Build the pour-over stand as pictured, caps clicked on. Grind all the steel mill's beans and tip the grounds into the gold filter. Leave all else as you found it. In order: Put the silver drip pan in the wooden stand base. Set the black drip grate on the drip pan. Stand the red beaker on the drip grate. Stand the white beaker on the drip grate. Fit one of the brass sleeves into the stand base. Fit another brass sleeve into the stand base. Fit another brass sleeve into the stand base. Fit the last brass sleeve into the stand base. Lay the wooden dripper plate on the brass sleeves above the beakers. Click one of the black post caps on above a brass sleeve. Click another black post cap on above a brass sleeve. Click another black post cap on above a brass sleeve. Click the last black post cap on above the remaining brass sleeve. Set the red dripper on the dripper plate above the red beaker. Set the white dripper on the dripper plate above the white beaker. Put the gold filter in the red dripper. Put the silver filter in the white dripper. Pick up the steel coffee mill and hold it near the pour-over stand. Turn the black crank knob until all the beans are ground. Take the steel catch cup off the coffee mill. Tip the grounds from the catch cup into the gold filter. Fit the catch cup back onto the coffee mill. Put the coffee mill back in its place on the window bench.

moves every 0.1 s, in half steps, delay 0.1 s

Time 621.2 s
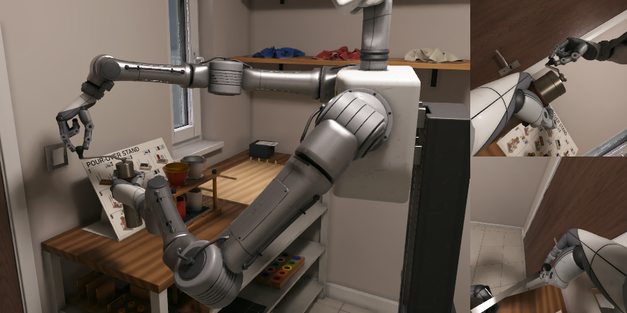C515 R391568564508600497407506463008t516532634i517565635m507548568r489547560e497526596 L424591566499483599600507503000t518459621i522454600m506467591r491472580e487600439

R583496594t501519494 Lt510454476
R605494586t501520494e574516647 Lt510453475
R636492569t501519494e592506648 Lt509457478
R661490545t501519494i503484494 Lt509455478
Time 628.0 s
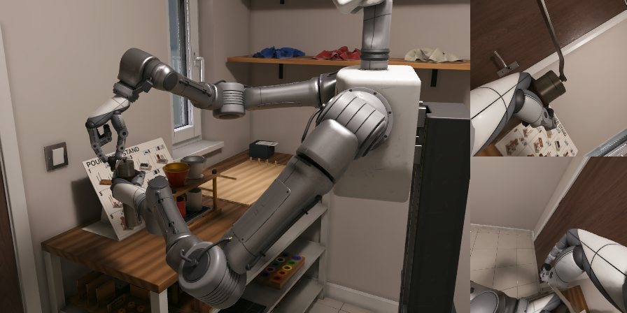C515 R414565519510599498408509463007t516534634i517566635m507548568r489547560e495539584 L424590566498482598600509503000t518459621i522454600m506467591r491472580e489602440

R394510585t501519494e490442443 Lt510454476
R428506587t500518494 Lt510453475e492494501
R457500580t500518494 Lt509457478
R475504573t500518494e498478475 Lt509455478e484492497
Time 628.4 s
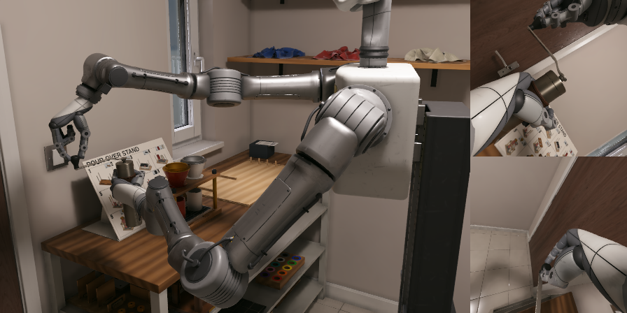C515 R393567534509600497407507463007t516534634i517566635m507548568r489547560e494530576 L424590566498481598600508503000t518459621i522454600m506467591r491472580e489602440

R478504569500500502500t500518494e502458452 Lt510454477
R487506583t500518494e502458466 Lt510453475e491492503
R503500622t500518494 Lt509456478
R523496654499502504500t500518494 Lt509455477
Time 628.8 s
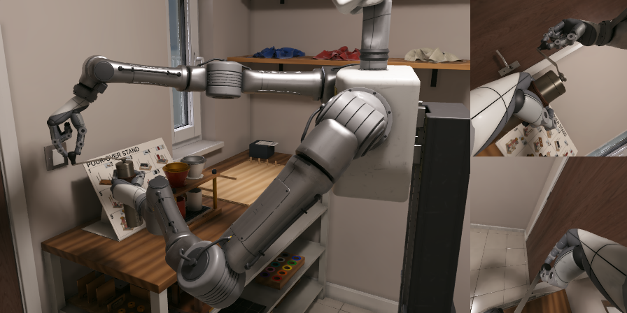C515 R388568549509600497408507463007t516534634i517565635m507548568r489547560e494523575 L423590566498481598600506503000t518459621i522454600m506467591r491472580e488601439

R550500643t501519494 Lt510454476m500489465
R569498618t501519494i502487496e545518668 Lt510453475
R577496591500500500500t501519494e548512630 Lt509456478
R601492573t501519494i502486495e566510633 Lt509455477
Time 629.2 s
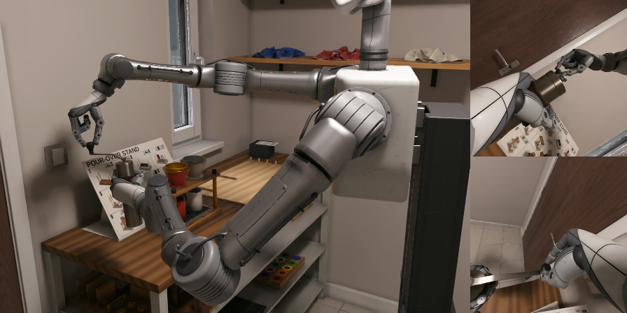C515 R395568573507600496407505463007t516533634i517565635m507548568r489547560e500526606 L423591567499484599600507502000t518459621i522454600m506467591r491472580e486599439

R631490566t501519494 Lt510454476
R657490544t501518494 Lt510453475
R675492511t500516494i502483494 Lt509456478
R673490464t500516495e583496580 Lt509455478
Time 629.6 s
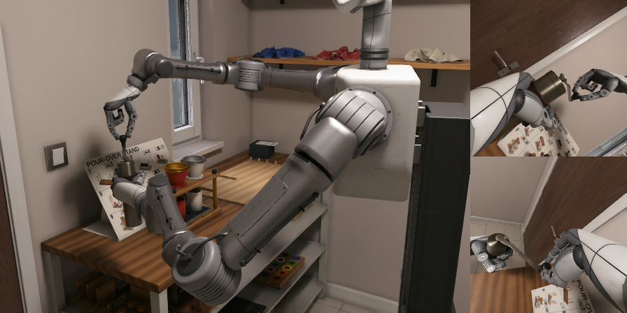C515 R419566585506600497407504463006t516536633i517568636m507548568r489547560e518528636 L424590566499485599600509503000t518459621i522454600m506467591r491472580e487599439

R657488418t500516495e551490544 Lt510454476
R626490376t500516494e504492503 Lt510453475
R588492345t500516494e458492464 Lt509456478
R542496329t500517494 Lt509455477r500483472
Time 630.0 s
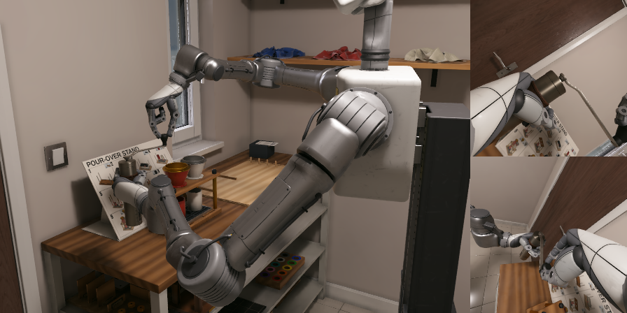C515 R452563567506600497407504464006t516535634i517567635m507548568r489547560e527526644 L424590566498483599599511504000t518459621i522454599m506467591r491472580e489601439

R501498323t500518494 Lt510454476
R454500335t500518494i502486495 Lt510453475
R413500351t500519494 Lt509457479
R378504385t500519494i502487496 Lt509455478
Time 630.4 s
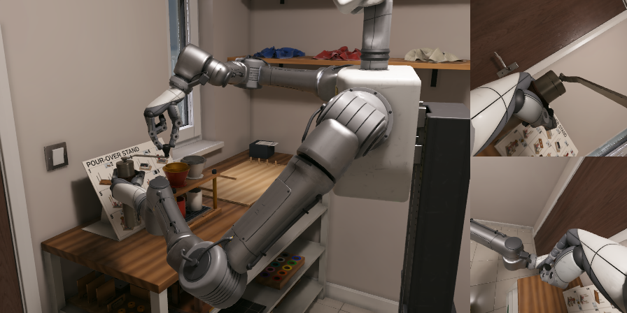C515 R449563532508600497407507463007t516533634i517565635m507548568r489547560e506525618 L423590566498482598600509503000t518459621i522454600m506467591r491472580e489601440

R353508423t500519494e440500366 Lt510454476
R343510470t500519494e458502383 Lt510453475
R347510514t500519494e471506399 Lt509456478
R364510547t500519494e482506416 Lt509455477
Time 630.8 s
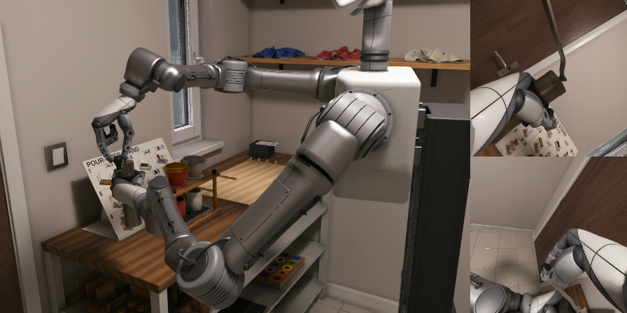C515 R418565518510599497408508463007t516534634i517566635m507548568r489547560e497524592 L424590566498482598600509503000t518459621i522454600m506467591r491472580e488601440

R390510572t500518494 Lt510454476
R410508584t500518494 Lt510453475
R430508585t500518494i503485495 Lt509457478
R458506578t500518494 Lt509455478
